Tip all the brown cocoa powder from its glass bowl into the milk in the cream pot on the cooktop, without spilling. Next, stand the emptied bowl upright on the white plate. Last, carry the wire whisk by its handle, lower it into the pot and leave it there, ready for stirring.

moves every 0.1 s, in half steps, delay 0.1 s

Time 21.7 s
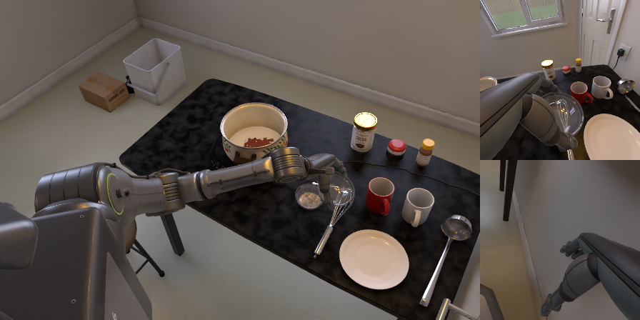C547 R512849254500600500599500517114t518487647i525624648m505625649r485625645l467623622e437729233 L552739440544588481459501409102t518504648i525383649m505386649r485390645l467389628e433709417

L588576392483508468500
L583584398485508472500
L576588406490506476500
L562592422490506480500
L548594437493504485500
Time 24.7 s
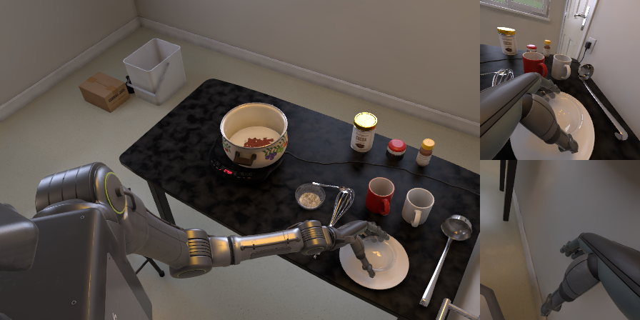C547 R512849254500600500599500517114t518487647i525624648m505625649r485625645l467623622e437729233 L575776414563571467453500412114t518511648i526376648m505379649r485383645l468387627e448721389

Lt500501500m500499500r500494500l499492496
L499492498t500504498i500497498m500496498r500493499l499492496
L498488497t500506497i500493497m500493497r500493497l500494497
L498486497l500496497
Li501492496l500496497
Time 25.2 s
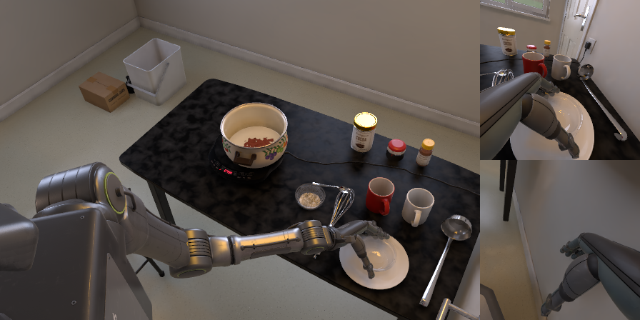C547 R512849254500600500599500517114t518487647i525624648m505625649r485625645l467623622e437729233 L576775414563571467453500412114t518517645i525375648m505372647r485372643l467376622e447721389

hold
hold
hold
hold
hold
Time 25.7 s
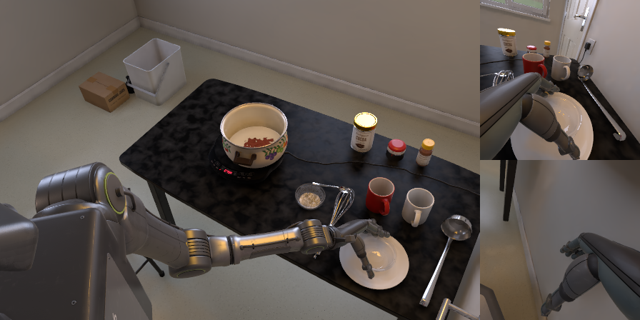C547 R512849254500600500599500517114t518487647i525624648m505625649r485625645l467623622e437729233 L575774414562571467453500412114t518517645i525373647m505370646r485370642l467373619e447721389

L497488499
L494476501t500501500i500493497r500499500l500499500
L490456504i500497498
L485438507t500499500i500496498m500501501r500501501l500501501
L480422510503506501500
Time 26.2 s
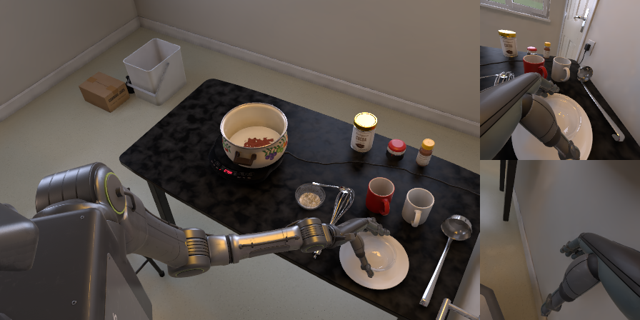C547 R512849254500600500599500517114t518487647i525624648m505625649r485625645l467623622e437729233 L575771414563571467453500412114t518518644i525372647m505370646r485369642l467371619e445721390

L475416513506512501500t500497501i500504501l500506504
L470422516513522502500t500496502m500504502r500504502
L469432519519534505500t500495503i500504501m500507502r500507502l500505503
L464450522526546505500t500493503i500502500m500510502r500510502l500505503
L464464525532556506500t500491502i500502499m500511501r500511501l500507504
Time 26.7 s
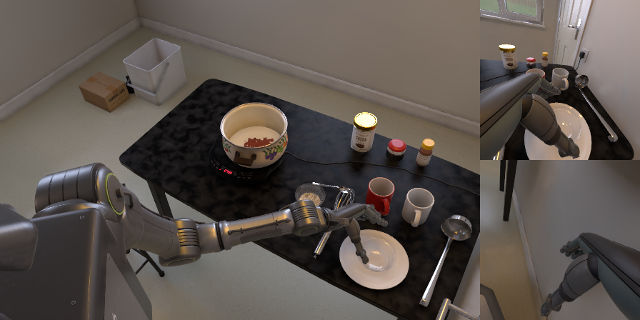C547 R512849254500600500599500517114t518487647i525624648m505625649r485625645l467623622e437729233 L570758417559573466446504416114t518514646i525382650m505374648r485374644l467378623e440720397

L462476526535564507500t500489501i500503498m500511500r500511500l500507504
L463482527536566509500t500490500i500504498m500511500r500510500l501508504
L461488529537568508500t500490500i500506499m500511500r500510500l501508503
L460492527537568508500t500490500i500508500m500511500r500511500l500509503
L462494526537568508500t500489500i500510500m500511500r500511500l500510502
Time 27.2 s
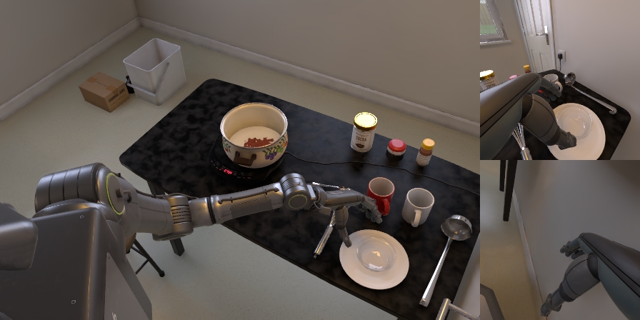C547 R512849254500600500599500517114t518487647i525624648m505625649r485625645l467623622e437729233 L562754422537586464414517451088t518498648i525391649m505393649r485393645l467391629e435711414

L461496524537566508500t500490500i500511500m500511500r500511500l500510501
L461496524537566508500t500490500i500511500m500510500r500510500l500510500
L460498522537566508500t500491500i500510500m500505500r500505500l500503500
L460502522539566509500t500497500i500505500m500504500r500504500l500503500
L460504522537568510500t500498500i500503500l500502500
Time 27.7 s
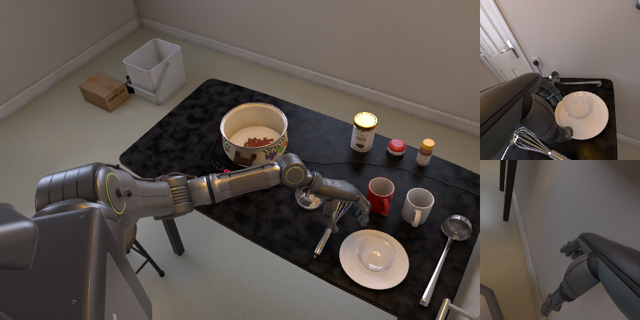C547 R512849254500600500599500517114t518487647i525624648m505625649r485625645l467623622e437729233 L553754427518595475402518498057t518482648i525407649m505407649r485407645l467404630e436704423

L460508522537568510500t500501500m500501500
L460512522536566509500t500492499i500505499m500502499
L460516520533560508500t500499500i500501500m499500500
L466516516530554507500t500497500i500501500m500501500
L472512512525542506500t500501500i501498500m500499500
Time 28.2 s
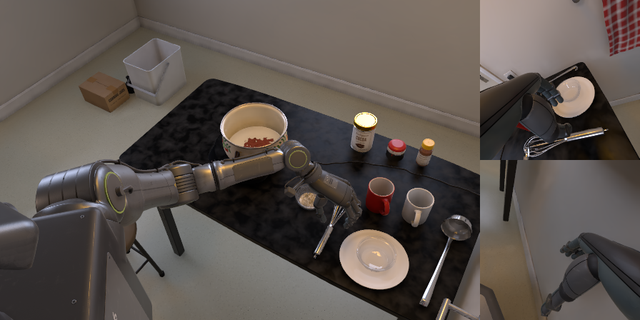C547 R512849254500600500599500517114t518487647i525624648m505625649r485625645l467623622e437729233 L545757432506600494410508543051t518479648i524411649m505410649r485409645l467406630e440701427

L479508508518530506500
L488502503511518503500i500499500
hold
L497498499
hold
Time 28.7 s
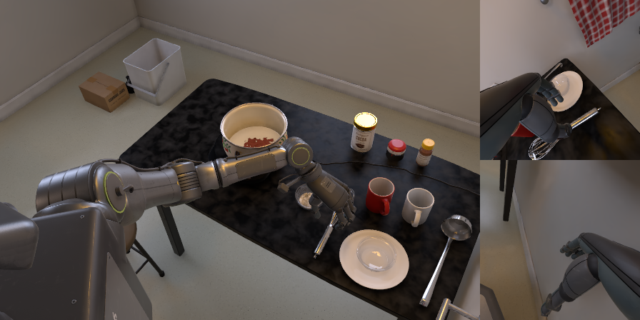C547 R512849254500600500599500517114t518487647i525624648m505625649r485625645l467623622e437729233 L542759435503600504419500558052t518479648i525409649m505409649r485409645l467406630e441700427

hold
hold
L499504498t500498500l500501500
L499516498t500494499i500503500m500501500
L497538499t500498500m500503500r500503500l500502500
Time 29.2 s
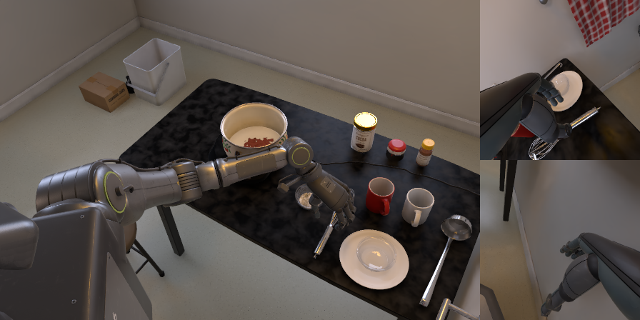C547 R512849254500600500599500517114t518487647i525624648m505625649r485625645l467623622e437729233 L542759435503600504419500558052t518478648i525409649m505409649r485409645l467407630e442700427

L497564499t500497500i500502500m500501500l500502500
L496586498t500492499i500504500m500502500r500505500l500504500
L494592499t500498500i500502500m500502500r500502500l500501500
L494582499t500498500i500504500m500504500r500504500l500504500
L494568499m500504500
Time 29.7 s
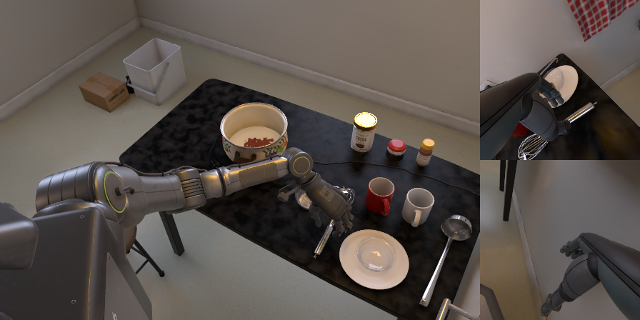C547 R512849254500600500599500517114t518487647i525624648m505625649r485625645l467623622e437729233 L542773435503600503419500558041t518471647i525414649m505412649r485413645l467410630e445704421

L496548498t500497500i500506500m500507500r500506500l500507500
Lt500493500i500508500m500509500r500508500l500509500
L499512498t500490500i500510500m500510500r500510500l500511500
Lt500491500i500511500m500511500r500511500l500511500
Lt500491500i500510500m500510500r500506500l500506500
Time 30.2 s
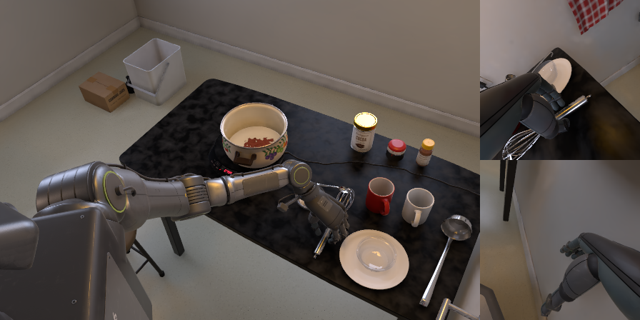C547 R512849254500600500599500517114t518487647i525624648m505625649r485625645l467623622e437729233 L541781435503600504419500558022t518464648i525425649m505424649r485424645l467422630e447705419

Lt500493500i500505500m500505500r500506500l501506500
Lt500501500i500501500m499500500r500504500
Lt500493497i500504498m500500499r500505500l500505500
L499500498t501486495i500509497m500503498
Lt502481493i500511496m500504498
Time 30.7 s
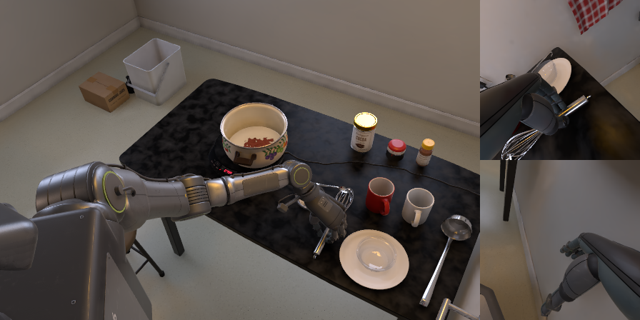C547 R511849254500600500599500517114t518487647i525624648m505625649r485625645l467623622e437729233 L541781435503600504419500558014t518461648i525429649m505430649r485433645l467431630e447705419

Lr501504498
Li499511496m500505498l500501500
Lt501483495i499512496
Lr500502499
hold
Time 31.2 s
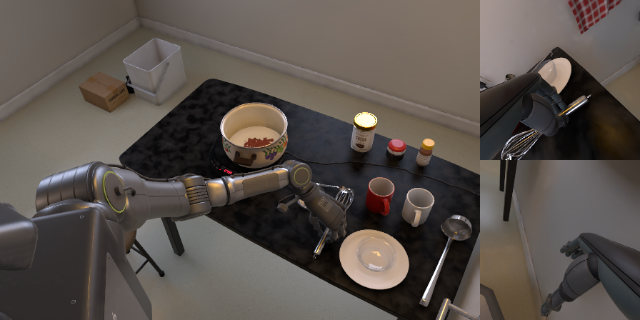C547 R512849254500600500599500517114t518487647i525624648m505625649r485625645l467623622e437729233 L541781435503600504419500558011t518460647i525430649m504431648r486434644l467433630e447705419

L499496498
L499488498
L499474498
L499454498t501482494i499512496m501505499r500501500l501501500
L496436500t500495498i500506498l501502500
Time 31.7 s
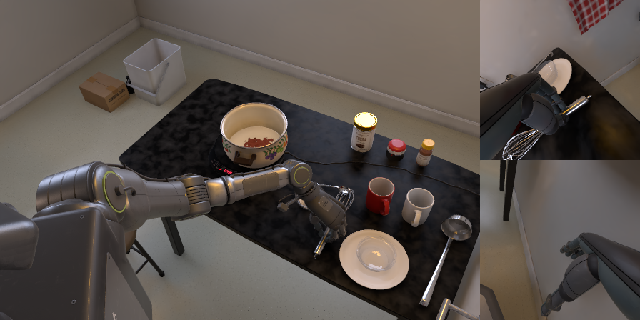C547 R512849254500600500599500517114t518487647i525624648m505625649r485625645l467623622e437729233 L542779435503600504419500558000t519449645i525436647m505434647r485436644l467433630e446705420

L497414499i500503500m500500501r500498500l500497500
L497404499498500501500t501498499i500504499m500500501
L498416497t500507504i500496502m499497502r500497501
L499444498t500503502i500499500m500499501
Lt499507503i500496501m500498501
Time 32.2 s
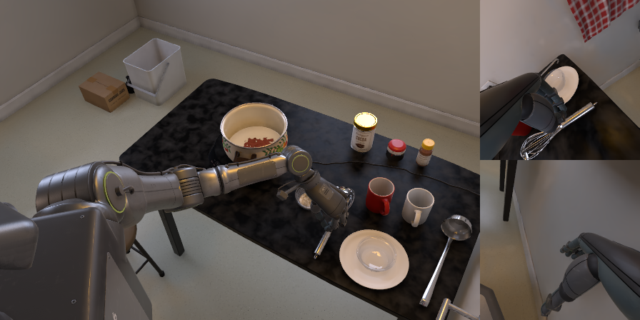C547 R511849254500600500599500517114t518487647i525624648m505625649r485625645l467623622e437729233 L541764435503600503419500558000t518453646i525435648m505434649r485433644l467430630e442701425

Lt500502501
L499494498500500500500
Lm500499500
hold
hold
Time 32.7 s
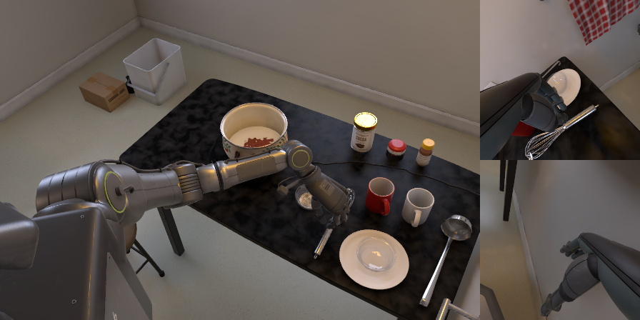C547 R512849254500600500599500517114t518487647i525624648m505625649r485625645l467623622e437729233 L541762435502600503419500558005t518456648i525433649m505433649r485432645l467430630e442701426

L499500498t500502500i500497500m500497500r500497500l500497500
L499504498t500506500i500494500m500494500r500494500l500493500
L499510498t500509500i500491500m500491500r500491500l501492500
L499516498t500511500i500489500m500490500r500490500l501491500
L499520498t500511500i500489500m500489500r500490500l501490500
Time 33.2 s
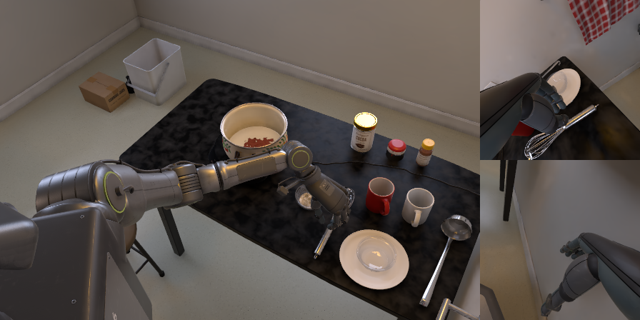C547 R512849254500600500599500517114t518487647i525624648m505625649r485625645l467623622e437729233 L541763435502600503419500558019t518463648i525426649m505425649r485425645l467423630e442701425

L499526498t500512500i500489500m500489500r500489500l500489500
L499530498i500492500m500491500r500491500l499490500
L499536498m500495500
L499538498
L498542497
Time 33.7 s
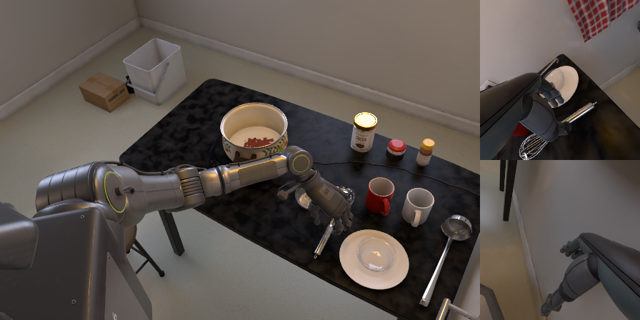C547 R512849254500600500599500517114t518487647i525624648m505625649r485625645l467623622e437729233 L541769435502600503419500558046t518476648i525412649m505412649r485412645l467409630e444703423

L498542497
L499544498502500499500t500499500i500501500m500502500r500502500
L499542498l501502500
L499540498t500497500m500501500l501500500
L499534498t500499500i500499500r500502500l500504500
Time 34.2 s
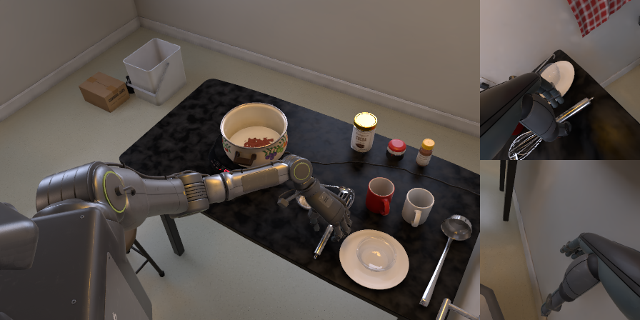C547 R512849254500600500599500517114t518487647i525624648m505625649r485625645l467623622e437729233 L541778435503600503419500558044t518475648i525413649m505414649r485413645l467410630e447705420

L499528498t500495499i500502500m500501500r500503500l500505500
L499520498t500499500i500500501r500502500l500499500
L498512497t500498500i500504500m500504500r500502500l500500499
Lt500498500i500501500m500501500l500501499
Lt501490498i500505499m500503499l500503500
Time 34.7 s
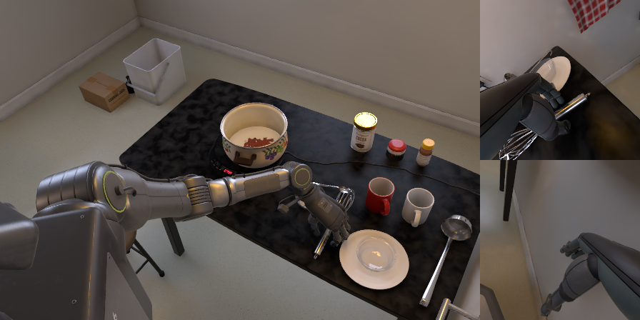C547 R512849254500600500599500517114t518487647i525624648m505625649r485625645l467623622e437729233 L542783435503600503419500558039t518472648i525415649m505416649r485416645l467412630e448706418

L497498499t500501500i500501500m499500500
Lt500497500i500503500m500502500r500504500l500504500
Lt499504501i500500501m500500501r500502500l500501500
Lt500498500i500503500m500504500r500505500l500504500
Lt500495500i500506500m500506500r500506500l500506500
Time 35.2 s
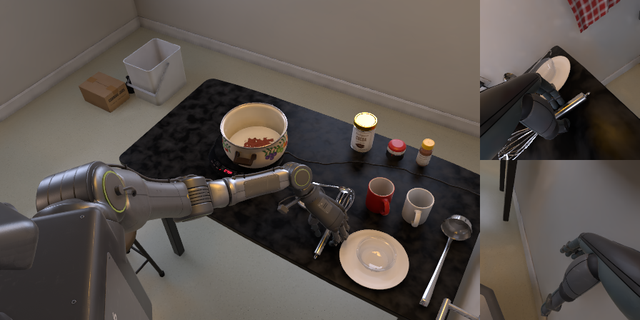C547 R512849254500600500599500517114t518487647i525624648m505625649r485625645l467623622e437729233 L541784435503600504419500558034t518469648i525418649m505417649r485419645l467416630e448706418

Lt500491501i500509500m500510500r500509500l500510500
Lt500490500i500511500m500511500r500505500l500511500
Lt500498500i500503500m500501500r500504500l500505500
Lt500493497i500504498m500500499r500503500l500503500
Lt501485495i499507497m500501498
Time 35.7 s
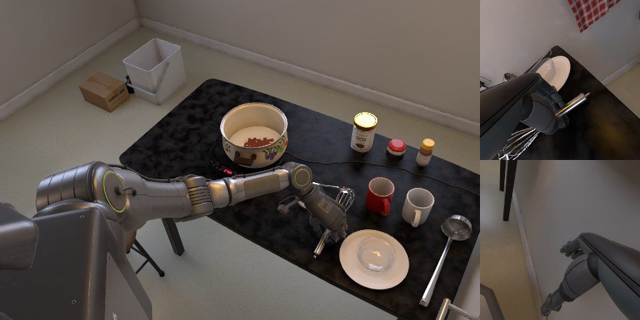C547 R512849254500600500599500517114t518487647i525624648m505625649r485625645l467623622e437729233 L541784435503600504419500558018t518463648i525426650m505427649r485428645l467427630e448706418

Lt502482494i499510497m500504498
Lr500504498
Lt501484495i500512497m500505499l500501500
Li500512496
Lr500502499
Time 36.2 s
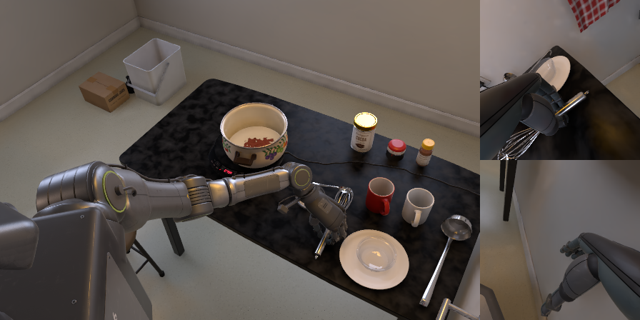C547 R512849254500600500599500517114t518487647i525624648m505625649r485625645l467623622e437729233 L541784435503600504419500558015t519459647i525426649m504427648r485430644l467428630e448706418

hold
hold
L499490498
L499480498
L499462498
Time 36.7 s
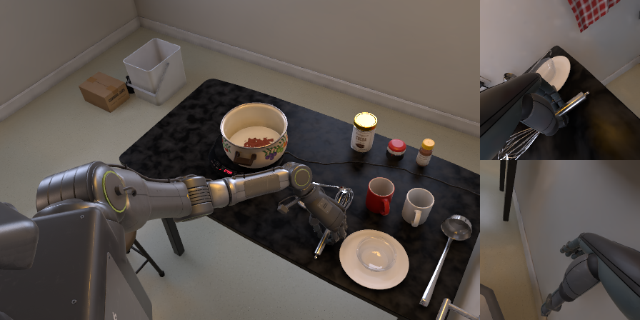C547 R512849254500600500599500517114t518487647i525624648m505625649r485625645l467623622e437729233 L541783435503600503419500558015t519460647i525427649m504428649r485430644l467429630e448705419

L498442497
L498420497
L496404498
L497402499
L497408499
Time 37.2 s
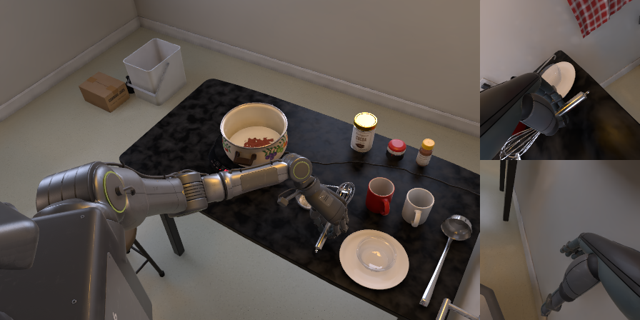C547 R512849254500600500599500517114t518487647i525624648m505625649r485625645l467623622e437729233 L541771435503600504419500558015t519460647i525427649m504428649r485430644l467429630e443703423

L499426498
L499444498
L498466497
hold
hold
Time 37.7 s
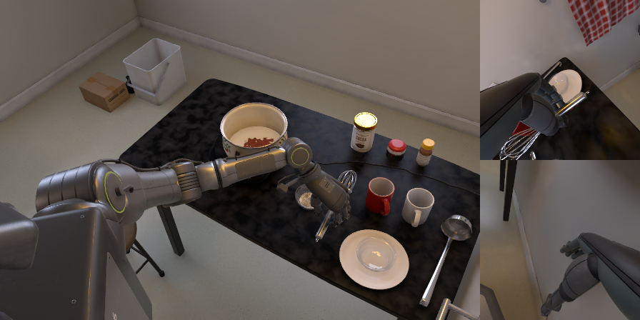C547 R512849254500600500599500517114t518487647i525624648m505625649r485625645l467623622e437729233 L541759435503600504419500558015t519460647i525427649m504428649r485430644l467429630e441700427

hold
Lt500484495m501505498
hold
L499494498
L496486505500496500500
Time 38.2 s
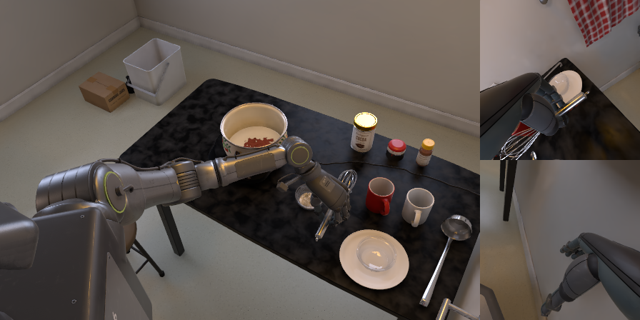C547 R512849254500600500599500517114t518487647i525624648m505625649r485625645l467623622e437729233 L541759435503600503419500558015t519460647i525427649m505428649r485430644l467429630e441700427

L493474511500490500500
L484452524498482501500
L477430535497474499500
L469406549497464499500
L464388560497458499500
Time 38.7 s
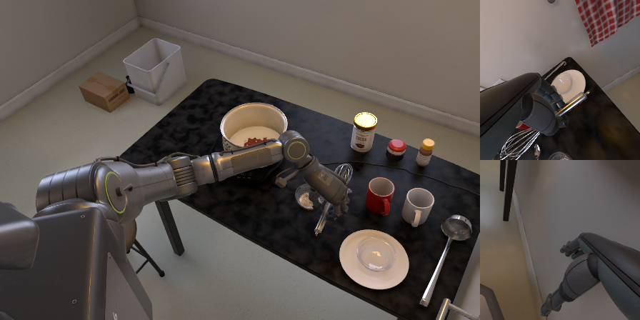C547 R512849254500600500599500517114t518487647i525624648m505625649r485625645l467623622e437729233 L540753438502600503414500552015t519460647i525427649m505428649r485430644l467429630e438697431

L462378563496454500500
L461374566496452500500
L459380567496450500500
L457388571496450500500
L452406579494450499500
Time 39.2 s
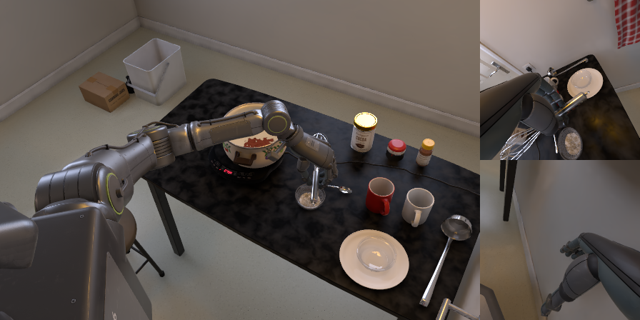C547 R512849254500600500599500517114t518487647i525624648m505625649r485625645l467623622e437729233 L532729452501600501402501520015t519460647i525427649m505428649r485430644l467429630e422676448

L449426585494450499500
L444452596494450499500
L442470601496450500500
L438484606493450500500
L438490606492452498500
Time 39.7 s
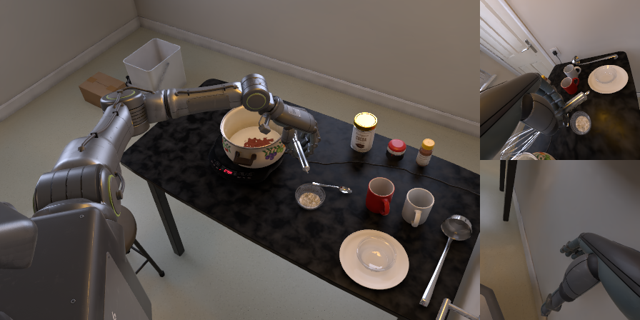C547 R512849254500600500599500517114t518487647i525624648m505625649r485625645l467623622e437729233 L521717470502600497401502486015t519460647i525427649m505428649r485430644l467429630e410657455

L437494604486458497500
L440498600480464494500
L443508594472472489500
L447518589466478483500t499484495r501501500
L453538580462486481500
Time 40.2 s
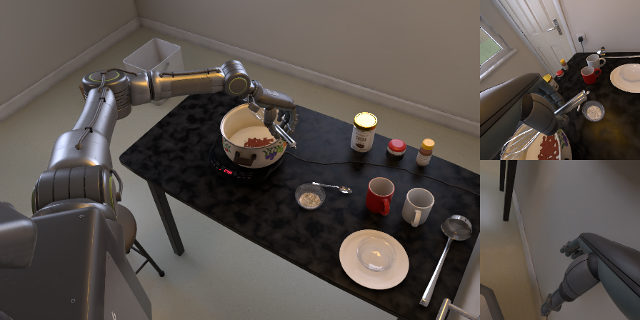C547 R512849254500600500599500517114t518487647i525624648m505625649r485625645l467623622e437729233 L510718489508599485408501461015t519460647i525427649m505428649r485430644l467429630e404648457

L460552572461490479500
L467564558464494480500
L472570546467496480500
L477572535473498483500
L478570530477500486500
